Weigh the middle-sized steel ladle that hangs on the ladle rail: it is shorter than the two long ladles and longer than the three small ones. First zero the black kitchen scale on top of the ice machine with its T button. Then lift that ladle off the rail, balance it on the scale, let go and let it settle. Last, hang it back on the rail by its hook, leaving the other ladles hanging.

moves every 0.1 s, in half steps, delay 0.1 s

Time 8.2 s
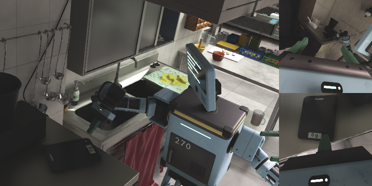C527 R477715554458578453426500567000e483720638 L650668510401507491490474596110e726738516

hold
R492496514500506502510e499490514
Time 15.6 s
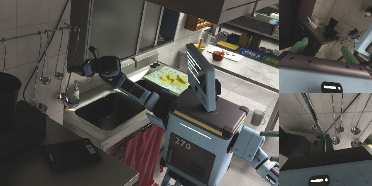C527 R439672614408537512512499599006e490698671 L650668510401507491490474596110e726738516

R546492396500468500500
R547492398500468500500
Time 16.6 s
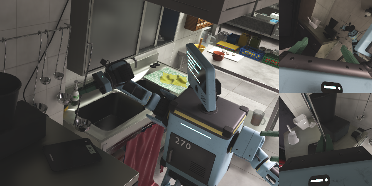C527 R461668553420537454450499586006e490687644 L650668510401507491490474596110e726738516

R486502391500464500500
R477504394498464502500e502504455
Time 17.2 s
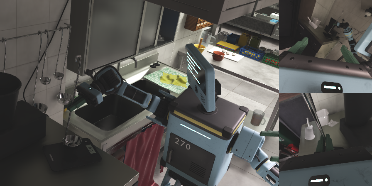C527 R456671523438537430425500566006e492689629 L650668510401507491490474596110e726738516

R492512487
hold
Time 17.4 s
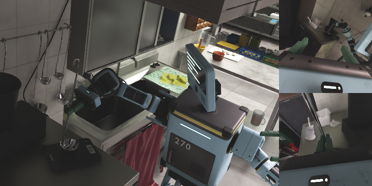C527 R455673521439537430425499566006e492689628 L650668510401507491490474596110e726738516

hold
hold
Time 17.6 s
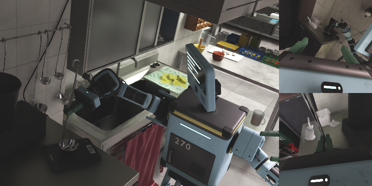C527 R455673521438537430425499566006e492689628 L650668510401507491490474596110e726738516

R500500500
hold
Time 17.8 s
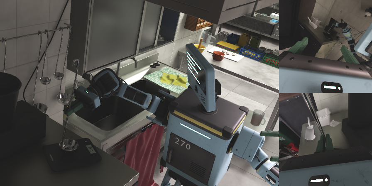C527 R455673521438537430425499566006e492689628 L650668510401507491490474596110e726738516

R500502500
R500504500
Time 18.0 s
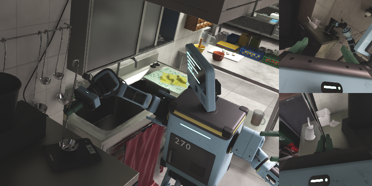C527 R455673521438537430425499566006e492689628 L650668510401507491490474596110e726738516

R500506500
R500506502
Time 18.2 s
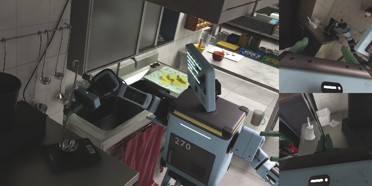C527 R455674521438537430425499566006e491690628 L650668510401507491490474596110e726738516

R500506502
R500506500
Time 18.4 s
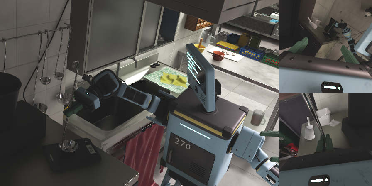C527 R455674522438537430425499566006e491690628 L650668510401507491490474596110e726738516

R500506500
R500506500
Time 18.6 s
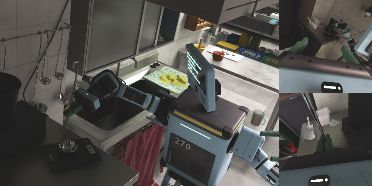C527 R455675521438537430425499566006e491690628 L650668510401507491490474596110e726738516

R500506500
R500506500
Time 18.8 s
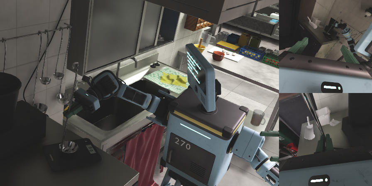C527 R455676521438537430425499566006e491691628 L650668510401507491490474596110e726738516

R500506502
R500500500
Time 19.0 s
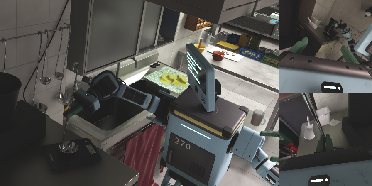C527 R455676522438536430425499566006e491691629 L650668510401507491490474596110e726738516

hold
hold
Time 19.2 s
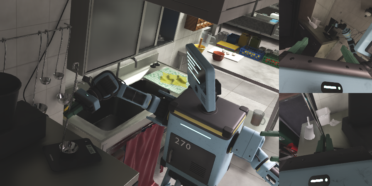C527 R455676521438536430425499566006e491691628 L650668510401507491490474596110e726738516

hold
hold
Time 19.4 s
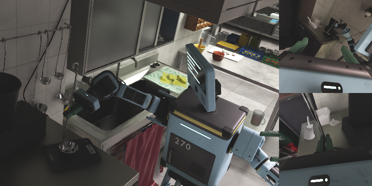C527 R455676521438536430425499566006e491691628 L650668510401507491490474596110e726738516

hold
R500500500500500500516
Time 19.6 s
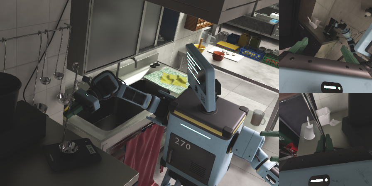C527 R455676521438536430425499566006e491691628 L650668510401507491490474596110e726738516

hold
hold
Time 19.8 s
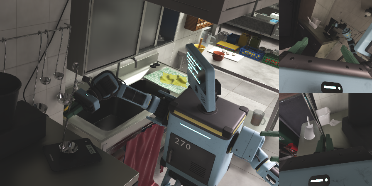C527 R455676521438536430425499566021e491691628 L650668510401507491490474596110e726738516

hold
R500500502500500500522
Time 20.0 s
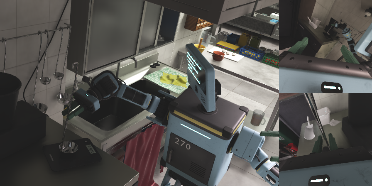C527 R455676521438536430425499566022e491691628 L650668510401507491490474596110e726738516

R505500505
R510498508500500500520
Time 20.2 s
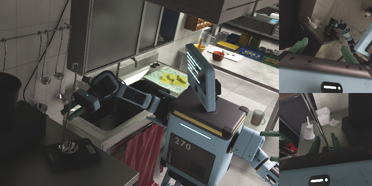C527 R456676522438536430425499566044e491691629 L650668510401507491490474596110e726738516

R518498519
R525500528
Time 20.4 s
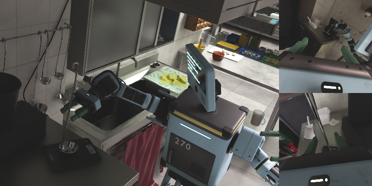C527 R457676524438536430425499566056e490691631 L650668510401507491490474596110e726738516

R528500532
R526498530
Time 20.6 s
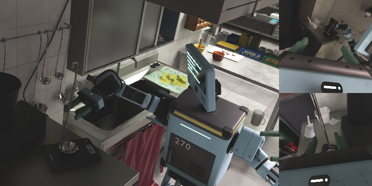C527 R460676526438536430425499566056e490691632 L650668510401507491490474596110e726738516

R520500523
R513500514
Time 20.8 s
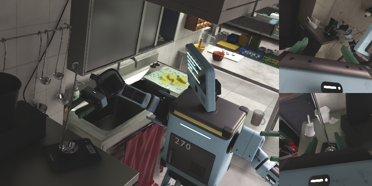C527 R463676530438536430425499566056e489692636 L650668510401507491490474596110e726738516

hold
hold
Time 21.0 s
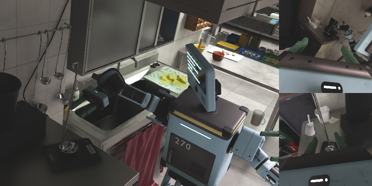C527 R463676531438536430425499566056e489692637 L650668510401507491490474596110e726738516

hold
hold
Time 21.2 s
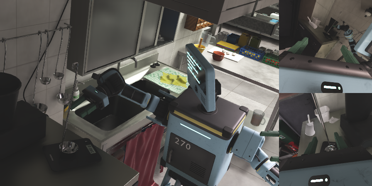C527 R463676531438536430425499566056e489692637 L650668510401507491490474596110e726738516

hold
hold
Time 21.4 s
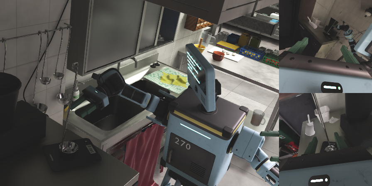C527 R463676531438536430425499566056e489692637 L650668510401507491490474596110e726738516

hold
hold
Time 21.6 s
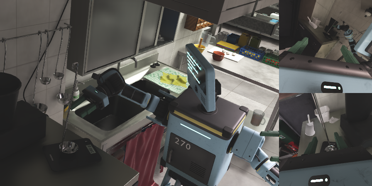C527 R463676531438536430425499566056e489692637 L650668510401507491490474596110e726738516

hold
hold
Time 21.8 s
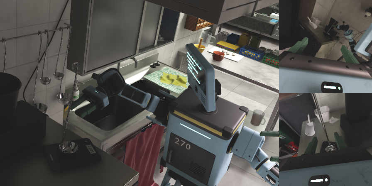C527 R463676531438536430425499566056e489692637 L650668510401507491490474596110e726738516

hold
hold
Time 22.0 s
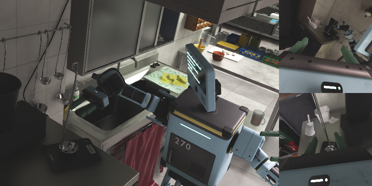C527 R463676531438536430425499566056e489692637 L650668510401507491490474596110e726738516

hold
hold
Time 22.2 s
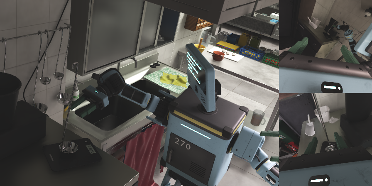C527 R463676531438536430425499566056e489692637 L650668510401507491490474596110e726738516

R500500498500500500492
R492500491
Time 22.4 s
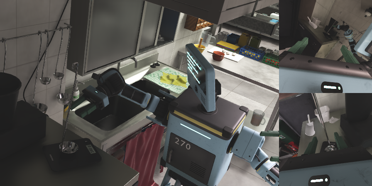C527 R463676531438536430425499566054e489692637 L650668510401507491490474596110e726738516

R485502482500500500484
R477502474
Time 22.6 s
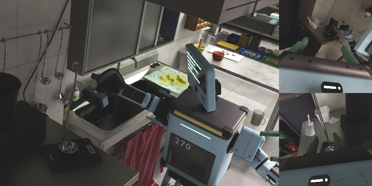C527 R462676529438536430425499566038e489692635 L650668510401507491490474596110e726738516

R472502468500500500492
R474500470
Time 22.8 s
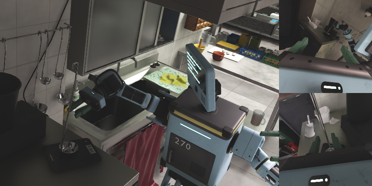C527 R460676526438537430425499566031e489692634 L650668510401507491490474596110e726738516

R480500477500500500494
R485498486
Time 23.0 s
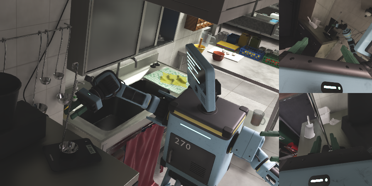C527 R457676523438537430425499566024e490692630 L650668510401507491490474596110e726738516

R492500491
hold
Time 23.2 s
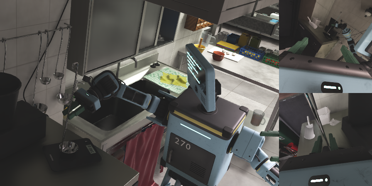C527 R455676522438537430425499566024e491692628 L650668510401507491490474596110e726738516

hold
R498500500500500500476
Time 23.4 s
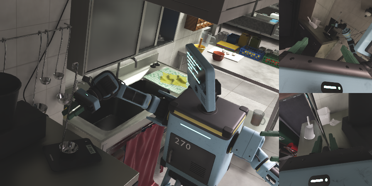C527 R455676521438537430425499566024e491692628 L650668510401507491490474596110e726738516

hold
R500500500
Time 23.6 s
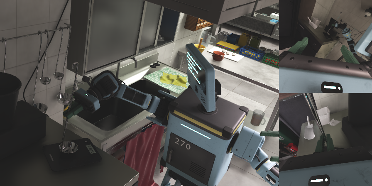C527 R455676522438537430425499566006e491692628 L650668510401507491490474596110e726738516

hold
hold
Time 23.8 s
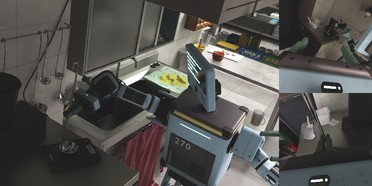C527 R455676521438537430425499566006e491692628 L650668510401507491490474596110e726738516

hold
R503484508
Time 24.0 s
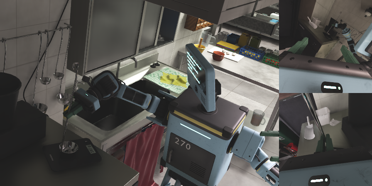C527 R455676521438537430425499566006e491692628 L650668510401507491490474596110e726738516

R506468519500502500500e506480509
R512460545500510500500e505478528
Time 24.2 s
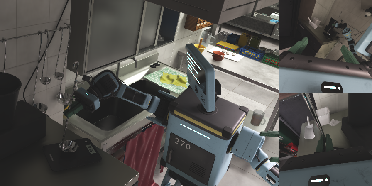C527 R456673523438537431425499566006e491690629 L650668510401507491490474596110e726738516

R519466572500520500500e501482540
R523478593498526500500e497488551
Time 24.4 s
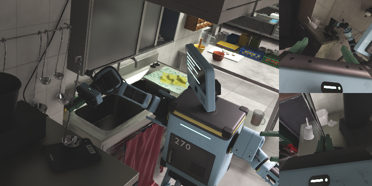C527 R457670528435537434428499570006e491689631 L650668510401507491490474596110e726738516

R523492604500532498500e497492553
R518498609500536498500e499494549
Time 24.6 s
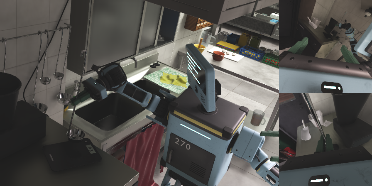C527 R460668542426537443439500579006e491687639 L650667510401506491490474596110e726738516

R510500610500536500500e499498549
R498504612502536500500e498502547
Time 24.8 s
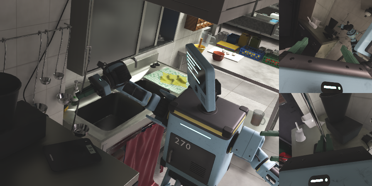C527 R461668551421537451447500585006e491687642 L650668510401507491490474596110e726738516

R486502614502536500500e499504549
R473504611500536500500
